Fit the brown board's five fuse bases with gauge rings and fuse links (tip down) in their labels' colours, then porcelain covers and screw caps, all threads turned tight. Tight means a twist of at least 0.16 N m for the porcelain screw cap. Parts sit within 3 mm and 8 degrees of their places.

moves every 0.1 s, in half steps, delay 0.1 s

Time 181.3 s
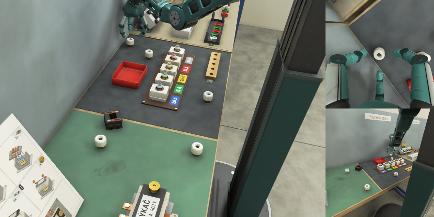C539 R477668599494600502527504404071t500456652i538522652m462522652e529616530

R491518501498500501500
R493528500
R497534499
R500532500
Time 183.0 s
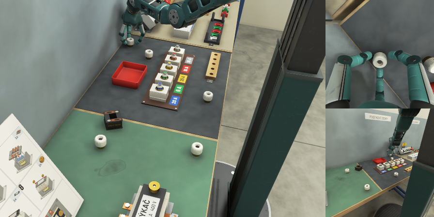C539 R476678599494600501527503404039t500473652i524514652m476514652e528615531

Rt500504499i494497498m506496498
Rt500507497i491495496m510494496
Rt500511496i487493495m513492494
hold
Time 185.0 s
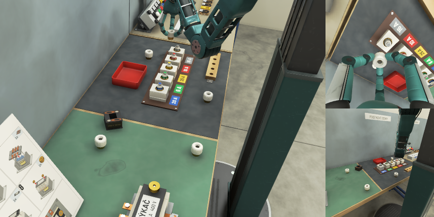C539 R526654577499600501491501400030t500477652i520512652m480512652e553636512

R523514491t500508497i490494495m510494495
R506516498t500507497i491495496m508495496
hold
Rt500506498i492495497m508495497
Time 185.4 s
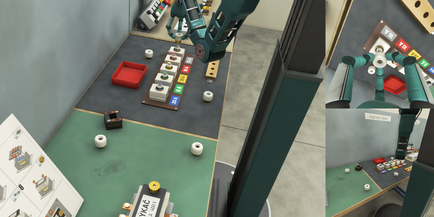C539 R531657575500600500487500401030t500477652i520512652m480512652e554637510

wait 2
R500500500
hold
Re503492493
Re505486489
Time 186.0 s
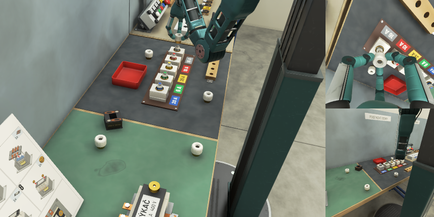C539 R530657575500600500488500401030t500477652i520512652m480512652e554636510

R500502500e506482488
Re507482485
Re507478485
Re509474484
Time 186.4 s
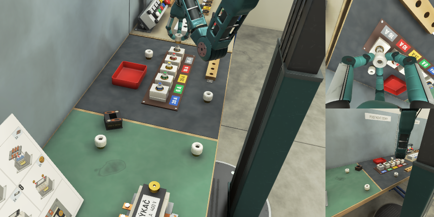C539 R530657575500600500488500401030t500477652i520512652m480512652e556632507

Re509470484
Re509466484
Re509464484
Re509464484
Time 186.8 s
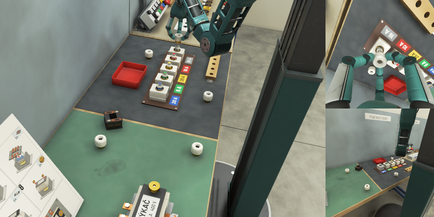C539 R530657575500600500488500401030t500477652i520512652m480512652e557624504

Re507464485
Re506464488
Re506464488
Re506464488
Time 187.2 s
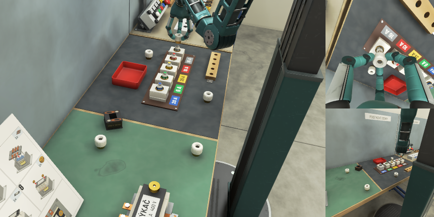C539 R530657575500600500488500401030t500477652i520512652m480512652e559616502

Re505462489
Re504462492
Re504462492
Re503462493
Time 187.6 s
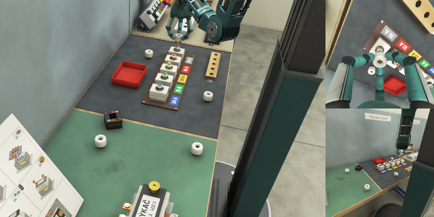C539 R530657575500600500488500401030t500477652i520512652m480512652e560608500

Re502466496
R500498500e502474496
Re501480497
hold
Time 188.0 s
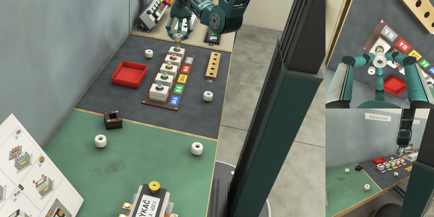C539 R530657575500600500488500401030t500477652i520512652m480512652e560602500

Re501490497
hold
hold
hold
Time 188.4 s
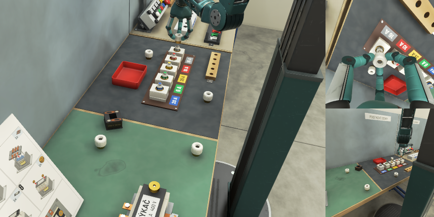C539 R530657575500600500488500401030t500477652i520512652m480512652e560600500

hold
R500494500501496502500
R500492500501490502500
R500494500502480503500
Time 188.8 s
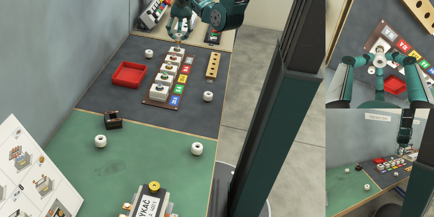C539 R530656575500600500491500400030t500477652i520512652m480512652e560601499

R500496500502472503500
R500496500502468506500
R500500500502468506500
R500502500503472505500
